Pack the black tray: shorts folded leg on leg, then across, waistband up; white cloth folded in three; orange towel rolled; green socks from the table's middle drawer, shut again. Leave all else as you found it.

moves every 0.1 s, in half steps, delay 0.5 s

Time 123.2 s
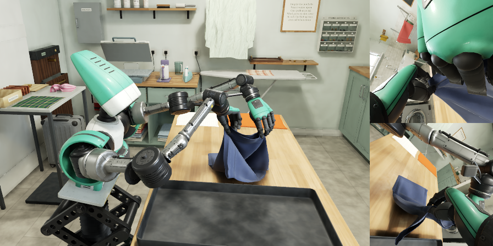C522 R543625527524597506536485592000t515550623i522562626m504560626r487554622l472556609e476619445 L577625525530595502483503598000t517455622i521442627m504447626r487453622l472451609e495614584

hold
hold
hold
hold
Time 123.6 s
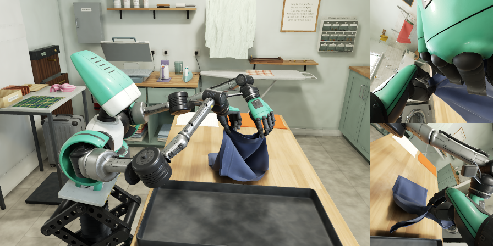C522 R543625527524597506536485592000t515550623i522562626m504560626r487554622l472556609e476619445 L577625525530595502483503598000t517455622i521442627m504447626r487453622l472451609e495614584

hold
hold
hold
hold
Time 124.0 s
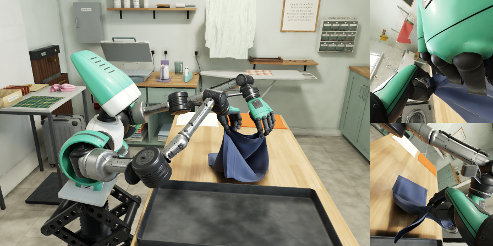C522 R543625527524597506536485592000t515550623i522562626m504560626r487554622l472556609e476619445 L577625525530595502483503598000t517455622i521442627m504447626r487453622l472451609e495614584

hold
hold
hold
hold
